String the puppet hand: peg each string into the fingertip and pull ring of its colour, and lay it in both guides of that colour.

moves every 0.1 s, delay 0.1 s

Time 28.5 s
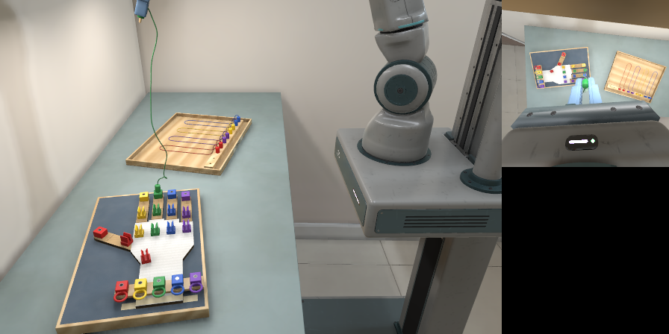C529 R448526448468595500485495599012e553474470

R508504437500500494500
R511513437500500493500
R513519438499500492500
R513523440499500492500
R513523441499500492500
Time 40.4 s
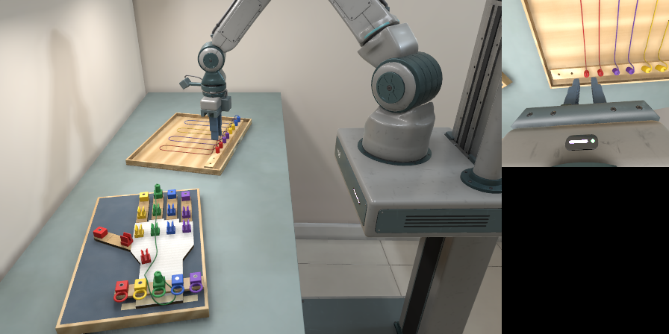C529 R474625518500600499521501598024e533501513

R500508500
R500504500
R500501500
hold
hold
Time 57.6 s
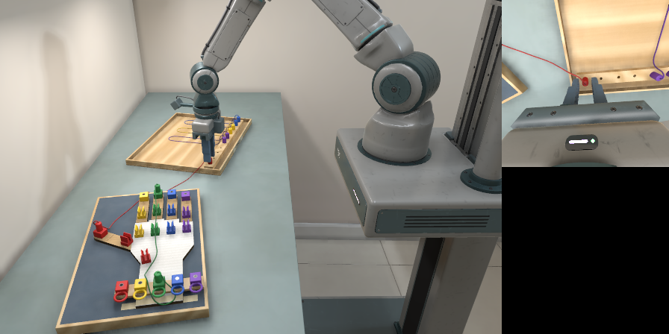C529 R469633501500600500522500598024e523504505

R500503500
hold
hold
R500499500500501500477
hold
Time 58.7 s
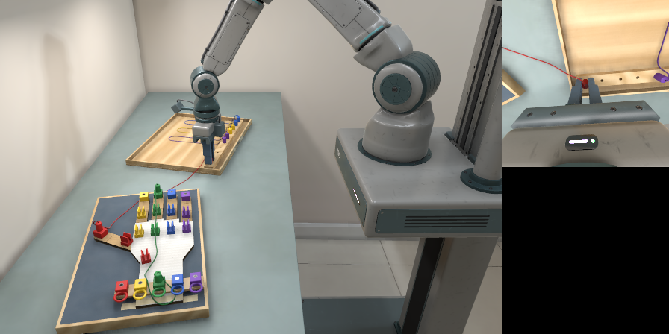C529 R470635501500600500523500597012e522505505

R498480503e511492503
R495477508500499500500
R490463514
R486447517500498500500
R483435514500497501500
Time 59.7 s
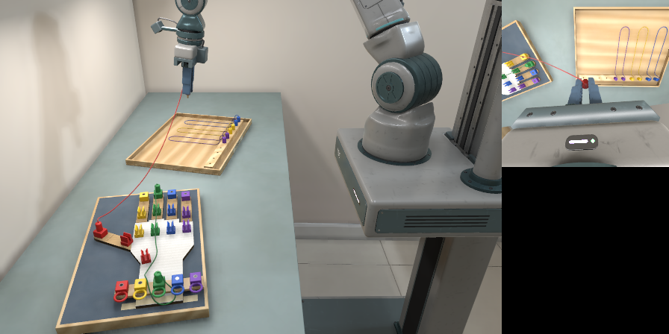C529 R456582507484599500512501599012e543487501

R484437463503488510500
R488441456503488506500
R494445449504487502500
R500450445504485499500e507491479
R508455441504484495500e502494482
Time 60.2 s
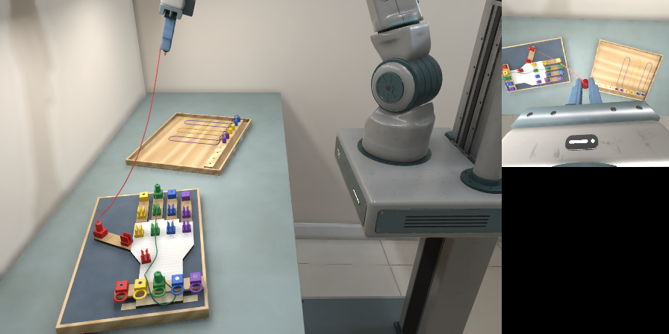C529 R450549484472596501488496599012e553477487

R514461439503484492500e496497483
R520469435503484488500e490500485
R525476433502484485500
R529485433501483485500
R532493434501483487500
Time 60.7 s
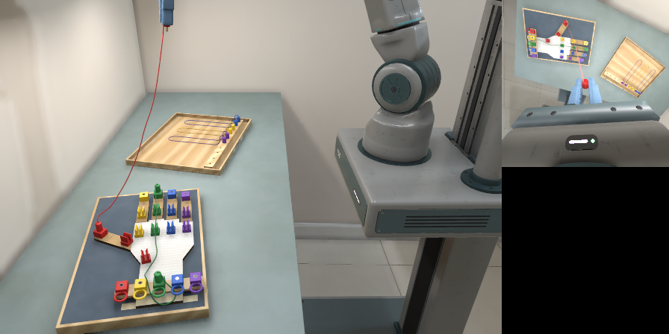C529 R460531450490600500458496591012e551476478

R535501434501484492500
R536508434500485497500e504496484
R536515437499486499500e506496486
R535521441499487500500e503498486
R532526446499488500500
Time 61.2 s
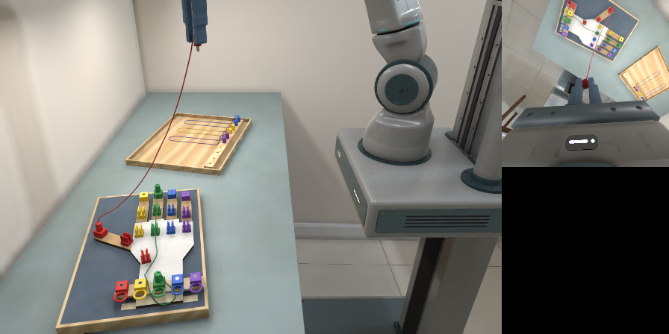C529 R480535415500600500434500575012e549475469

R529529451500489500500
R525529459500491500500
R520527466499492500500
R514524475499494500500
R508520483499495500500
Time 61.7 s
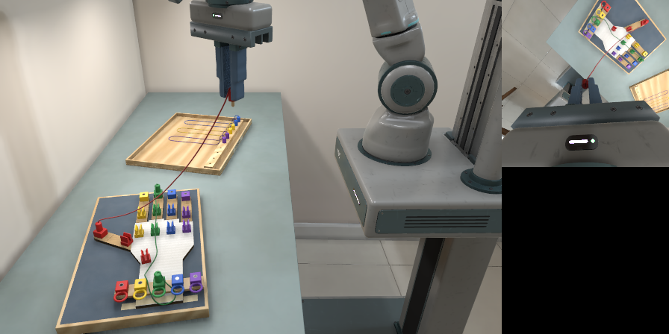C529 R494550392500600500421500562012e546476462

R501517490
R495513496500498500500
R491510501
R489508503500499500500
R490506504
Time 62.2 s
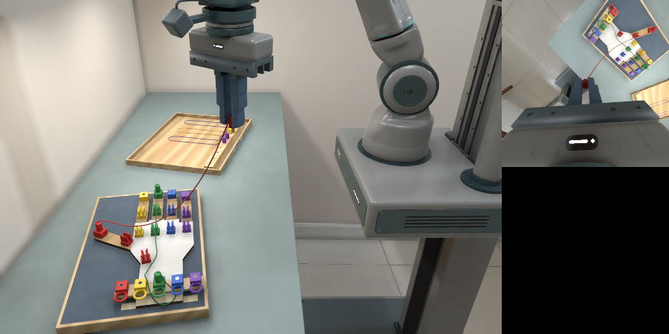C529 R493557389500600500419500558012e540479460

R492504504
R494502503
hold
hold
R500500500
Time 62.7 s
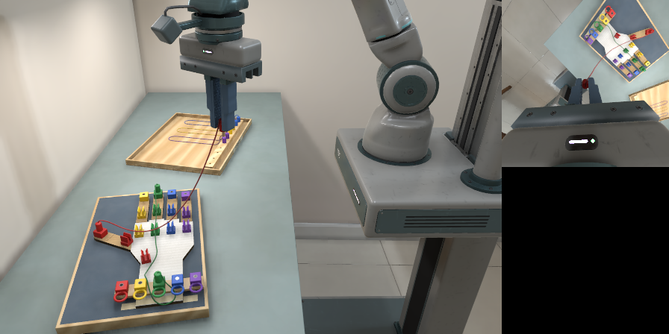C529 R489559390500600500419500558012e538480461

hold
hold
hold
hold
hold
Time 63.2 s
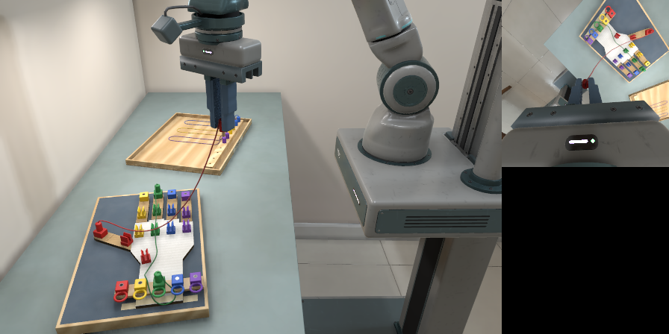C529 R489559390500600500419500558012e538480461

hold
hold
R500500499
R499500496
R497500494
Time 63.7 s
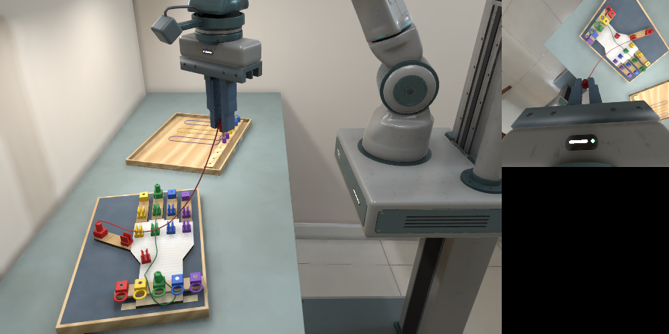C529 R489559389500600500419500558012e537480461

R496501494
R495501494
R491502496
R487504500e487508501
R484507504
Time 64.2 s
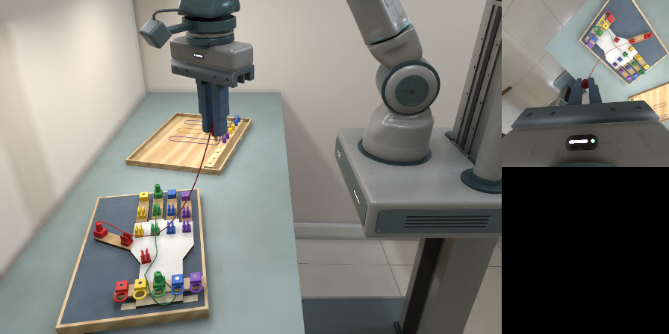C529 R486560387500600500419500558012e534482459

R484507506
R487506506
R490504503
R492501499
R493499494
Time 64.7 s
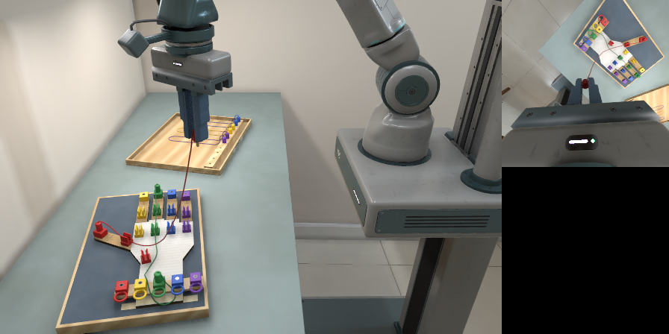C529 R479563389500600500419500558012e528486460

R492498489
R490498486
R489498484
R490497484
R491497486
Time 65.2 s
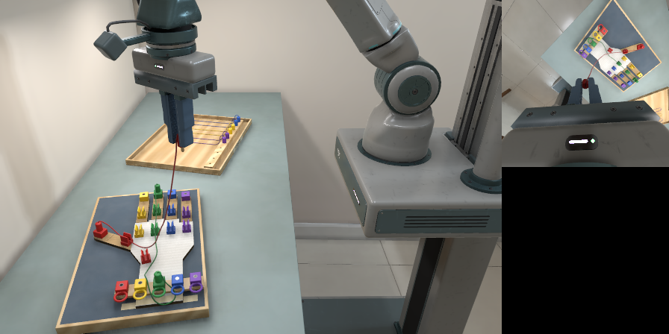C529 R474562382500600500419500558012e523490455

R493497489
R495499493
R498499496
hold
hold
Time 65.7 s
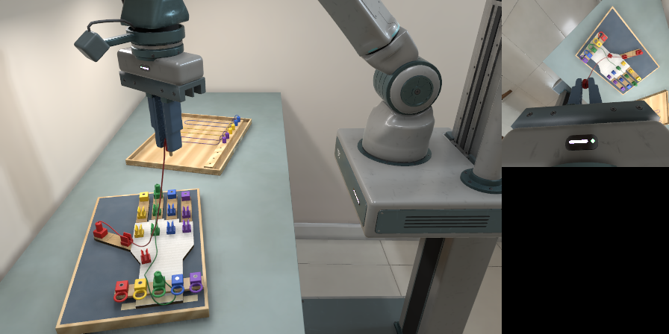C529 R471561377500600500419500558012e520493450

hold
hold
hold
R501505499
R502511498
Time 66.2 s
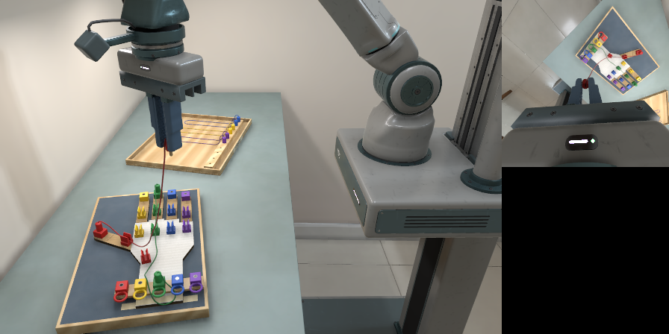C529 R471561377500600500419500558012e520493450

R504520497
R504526494
R499526488
R492522482
R485515478
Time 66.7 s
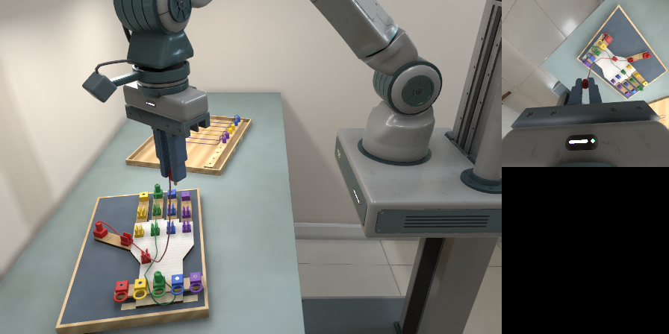C529 R472573373500600500419500558012e518496448

R480509476499500501500e484523479
R477506478499500504500e487521480
R474506482500500507500
R470506486500500512500
R467507489500500516500
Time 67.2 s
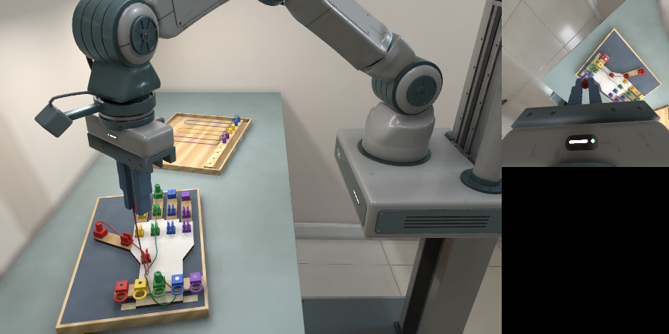C529 R460578362494600500419495558012e511507437

R465507491500500517500
R465508491500500516500
R472515491500500510500
R480522493500500502500
R489528496500500494500
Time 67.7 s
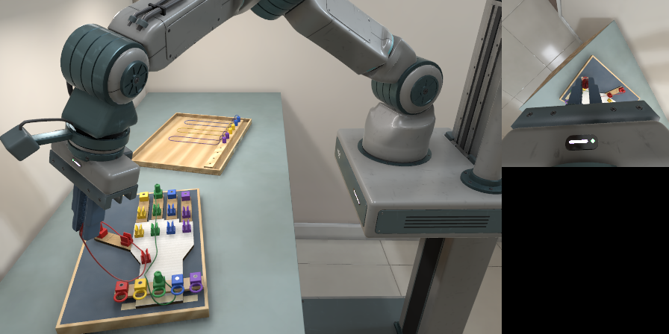C529 R444584357471596500422476558012e511511429

R496532498499500489500
R500533501499499488500
R501530505498499489500
R501522505498500492500
R501513504499500495500
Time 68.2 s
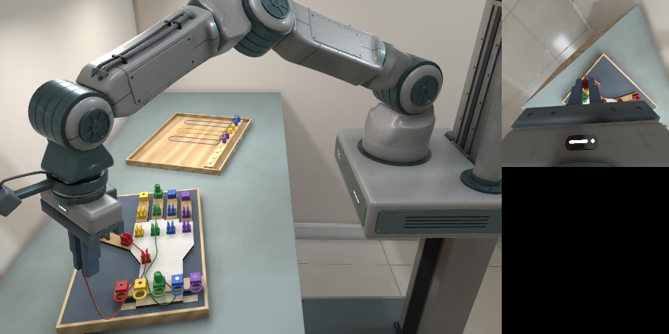C529 R442601357489599499419492558012e503526425

R501506502500500497500
hold
hold
hold
hold
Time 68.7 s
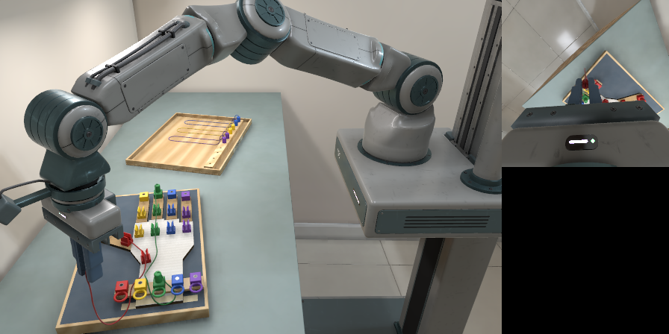C529 R442603358492600498419495558012e502529426

hold
hold
hold
R501504507500500499500e496501509
R502510516500500498500
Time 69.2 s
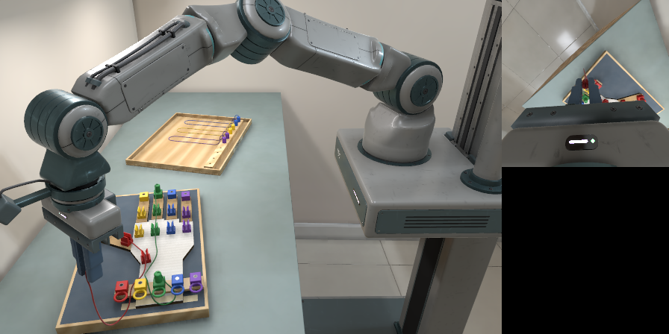C529 R442603358492600498419495558012e502529426

R503518529501500496500
R504523537501500495500
R503524536501500496500
R500522530501500497500
R500517517
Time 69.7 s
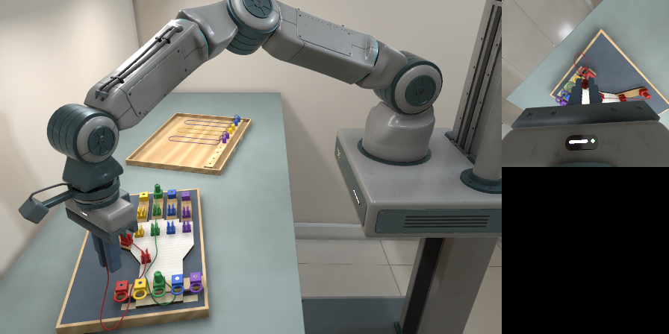C529 R443614374499600500419499558012e498528437

R500513506
R500508500
R500504499
R500501500
hold
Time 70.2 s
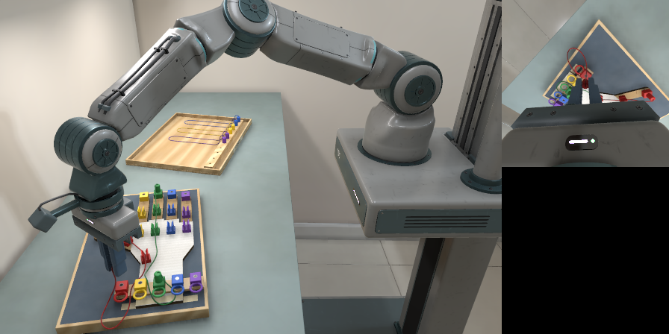C529 R443619376500600500419500558012e497530440

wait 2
R500506501
R500513502
R500515501
R500512500
R500509500
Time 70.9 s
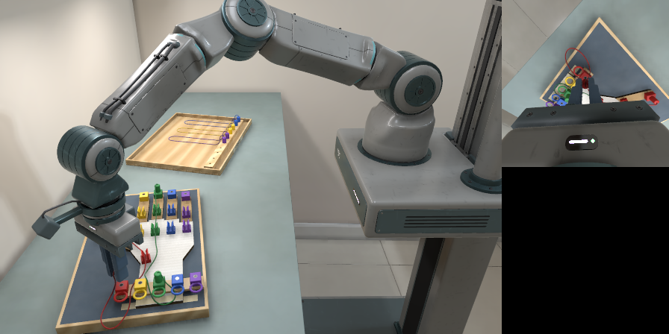C529 R443623377500600500419500558012e496531440

R500507501
hold
R500503500
hold
hold
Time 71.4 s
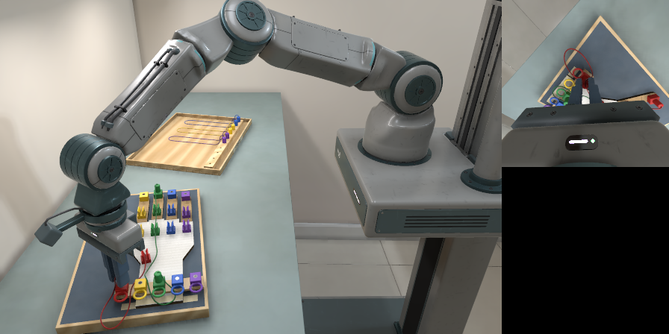C529 R443626377500600500419500558012e496533439

R500505500
R500508500
R500510500e497508502
R500511500
R500511500
hold
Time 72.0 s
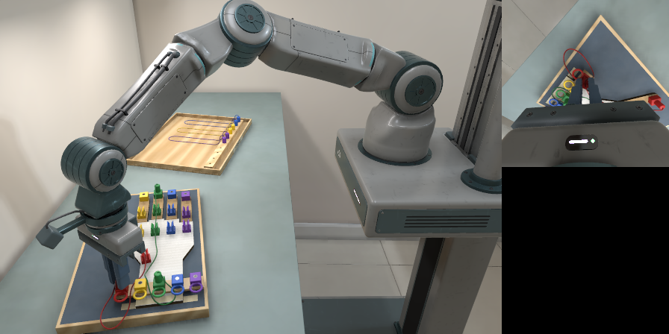C529 R443627377500600500419500558012e495534440

R500505500
R500503500
R500502500
hold
hold
R500502500500500500512
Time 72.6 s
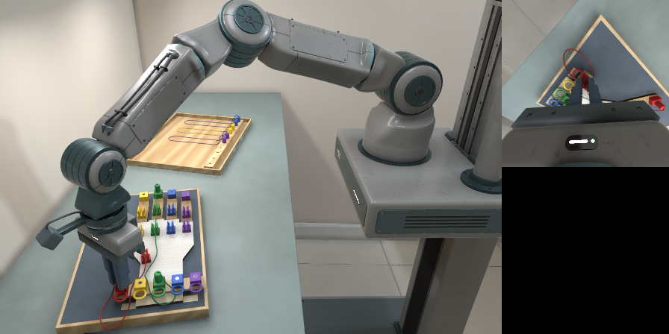C529 R443627377500600500419500558012e495534440

hold
hold
hold
R500494500
R500484500
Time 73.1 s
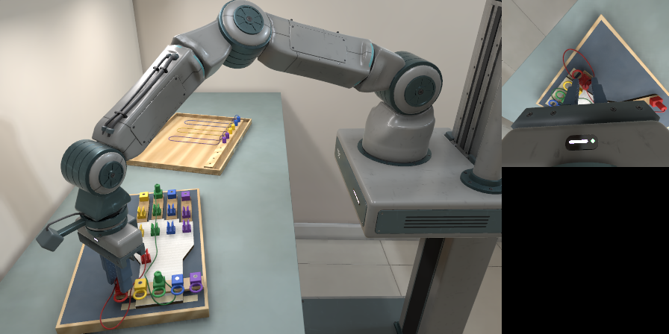C529 R443628377500600500419500558024e495535440

R501479503
R503481508
R505483520500502499500
R508482537500505499500
R511485552500508500500
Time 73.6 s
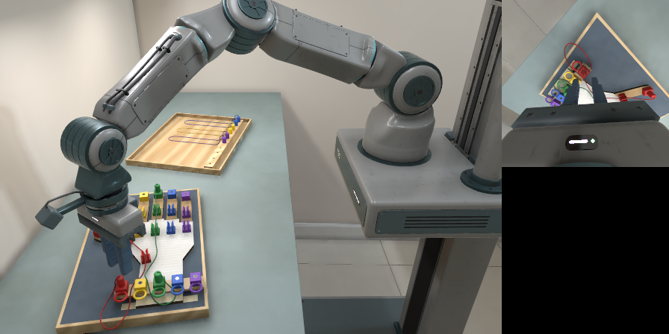C529 R444619381500600500419500559024e497527444

R513493560500511500500e512470546
R514500563500513500500e513475546
R515503564500513500500
R515502564500513499500
R515502564500514499500
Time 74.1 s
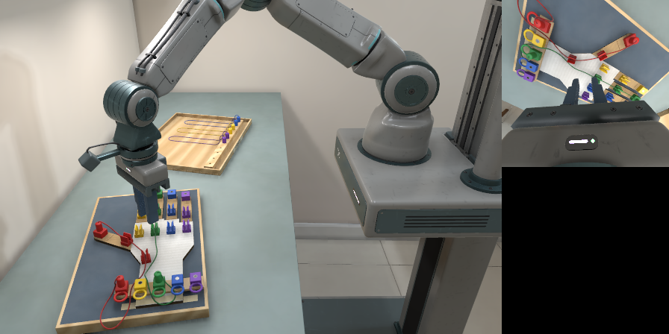C529 R451616412499600500433500574024e504512467

R514502564500514500500e521483535
R515502564500513500500e521485534
R515501563500513499500e522487532
R515501563501513499500e522488530
R515502564501513500500
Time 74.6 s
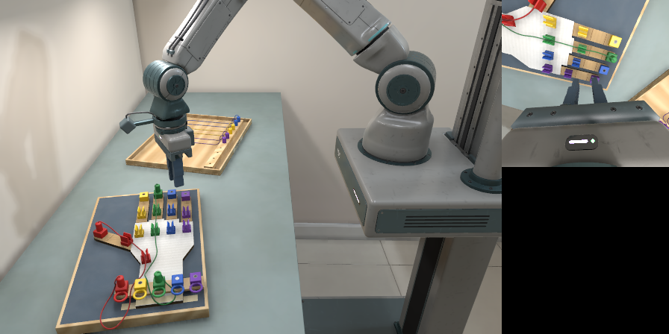C529 R458616447500600499453500588024e515502486

R515502564500514500500
R515502564500514500500
R514502563500513500500
R514502563500513499500e521499527
R515501564500513499500e521501527
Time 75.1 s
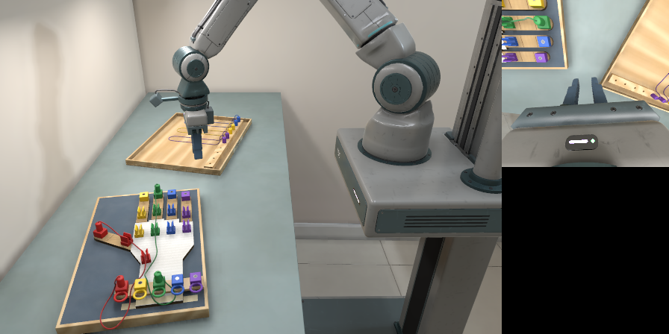C529 R466617481499600500477500597024e527498500

R515501564500514500500e521502525
R514501564501514500500e520503523
R514502563501513500500e518505523
R515502563500513500500
R515503562500513500500
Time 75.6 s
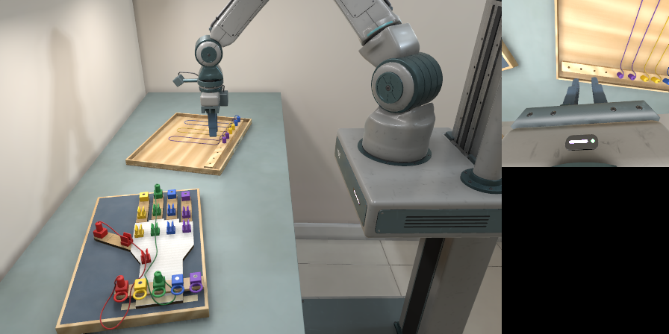C529 R473618516500600500502500600024e538499514

R514504559500513500500
R511510547500510500500
R506520529501506500500
R502523513
R500518503e496512507
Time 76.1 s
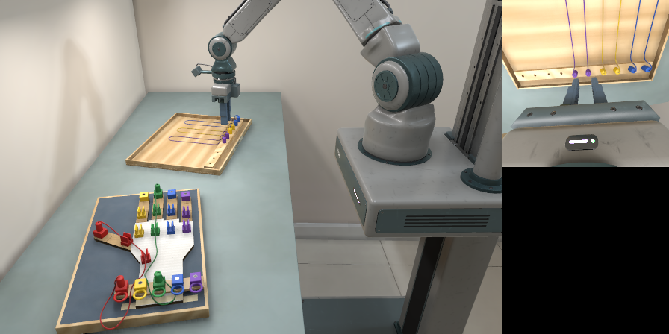C529 R479623543500600499522501598024e542505525

R501511500e499507505
R500505500
R499502499
hold
hold
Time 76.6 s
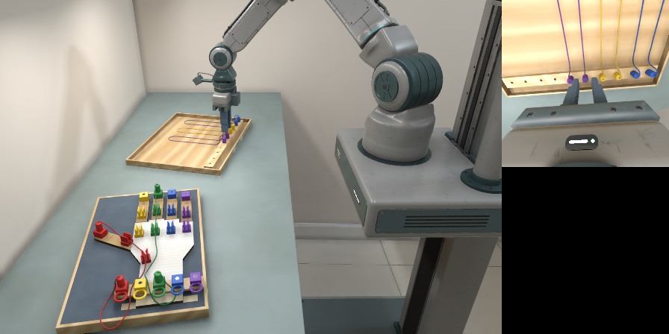C529 R479629543500600500522500598024e541509527

hold
R500506500
R500513500
R500515500
R500512500
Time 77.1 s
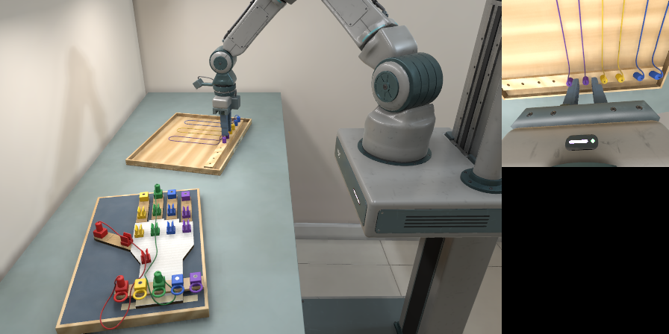C529 R479633543500600500522500598024e540511527

R500507500
hold
R500500500
R500500500500501500477
hold
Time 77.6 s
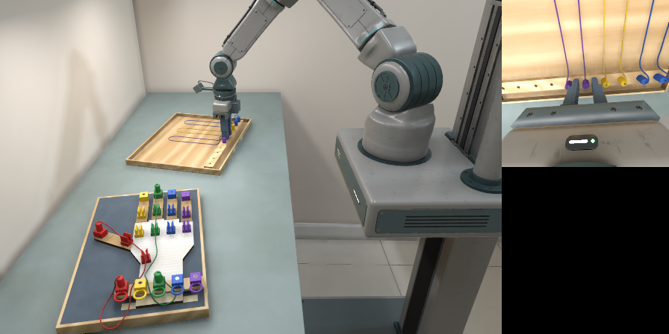C529 R479635543500600500522500598024e538513528

hold
hold
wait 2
R500492500
R500485499
R500482496
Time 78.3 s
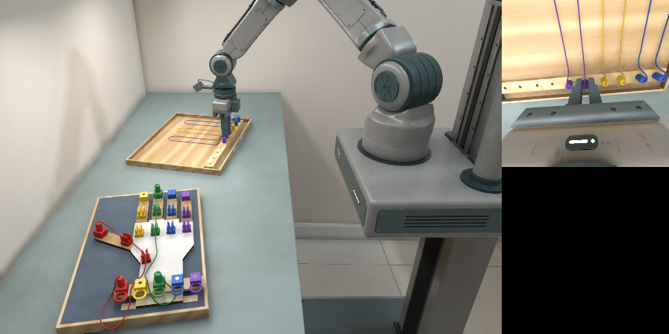C529 R479633543500600500523500597012e539512527

R499483491
R496475481
R493467469500499500500
R490472456500496500500
R488483446499493500500e494484478
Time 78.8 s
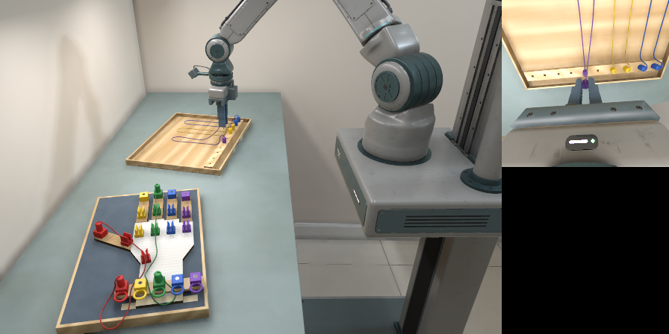C529 R477620533500600501522500598012e541503521

R486491441499492500500e490489479
R486494440500492500500e486492478
R486496439500492500500
R486497439500492500500
R486497440500492500500
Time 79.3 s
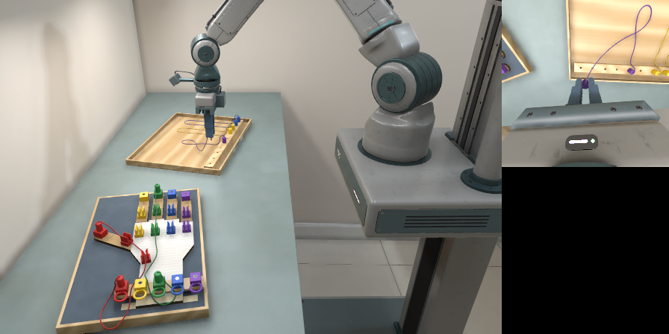C529 R470615501500600500507500600012e535496508

R486496440499492500500
R487496439499492500500e482502478
R486497440500491500500e482503478
R486497441500491500500e481504476
R487498444500492500500e481505476
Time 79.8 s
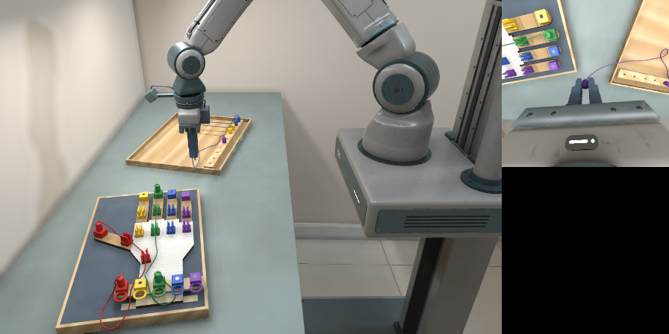C529 R463614468500600500491500600012e525496494

R491506457499495500500
R494514473499497500500
R497515488
R499512497
R500508500
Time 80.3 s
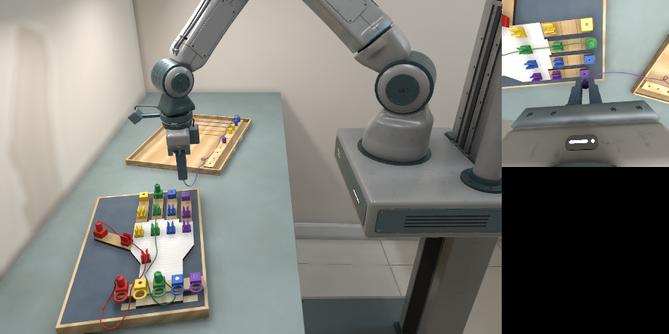C529 R460618452500600500484501599012e516500485

R500504501
hold
hold
R500500500
hold
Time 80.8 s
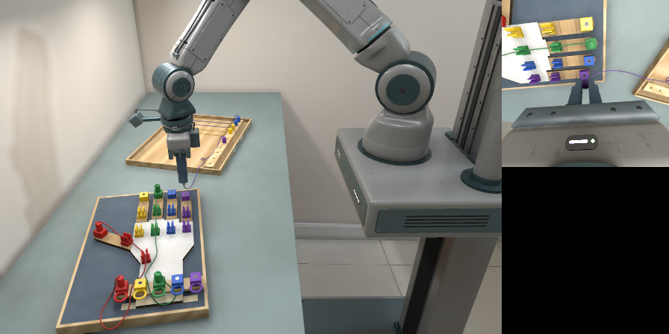C529 R460620452500600499484501599012e515501485

hold
hold
R500503499
R500507497
R500509498
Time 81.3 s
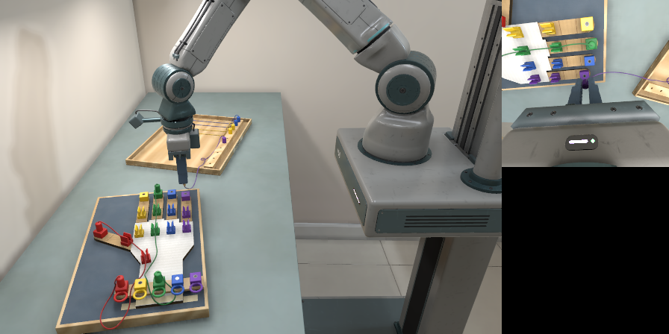C529 R460621452500600499484501599012e515501485

R500509499
R500509500
R500510500
R500509500
R500507500
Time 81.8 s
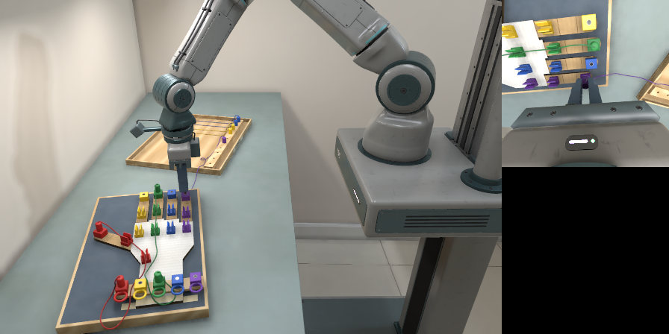C529 R460626451500600500484500599012e512504484

hold
R500504500500499500500
hold
R500503500500500500500
hold
R500506500
R500509500
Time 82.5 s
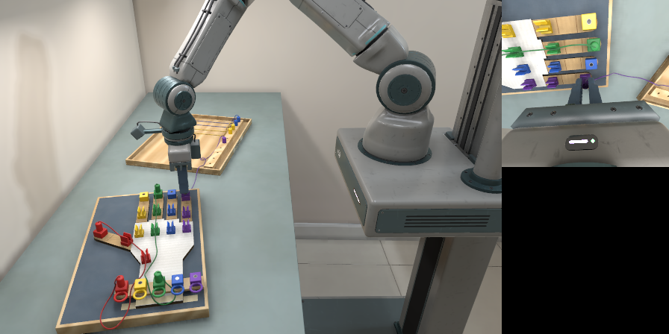C529 R460627451500600500484500599012e512505484

R500510500
R500512500
hold
hold
R500506500
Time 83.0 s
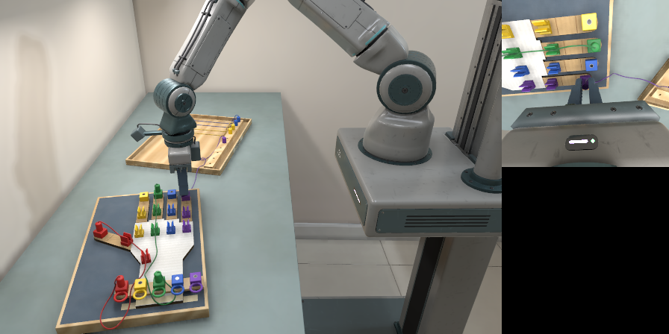C529 R460628451500600500484500599012e511505483

R500504500
hold
hold
R500504500500500500512
hold
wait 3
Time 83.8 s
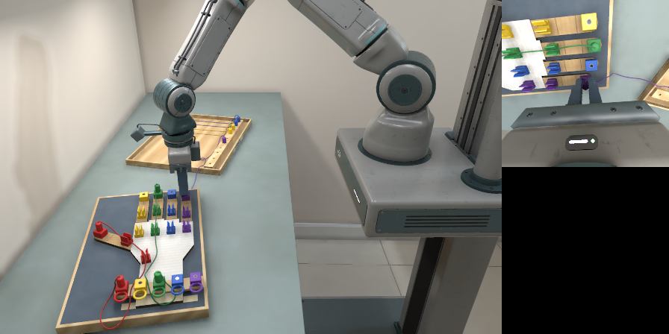C529 R460628451500600500484500599020e511505483

hold
R501492500
R501479499
R501477500500500500484e511489504
R500487500
